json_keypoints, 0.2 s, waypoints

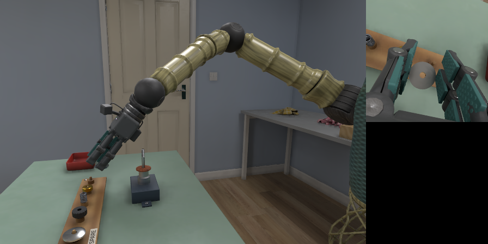R 982 -202 90, 64 1 -76, 2 -100 1, 38. Camera 931 462 313, -28 -94 -19, -96 28 0
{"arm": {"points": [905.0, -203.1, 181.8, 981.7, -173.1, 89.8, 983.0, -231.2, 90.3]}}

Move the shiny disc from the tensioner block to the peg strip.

{"arm": {"points": [909.8, -206.6, 161.4, 987.0, -179.9, 69.8, 988.2, -231.6, 70.3]}}
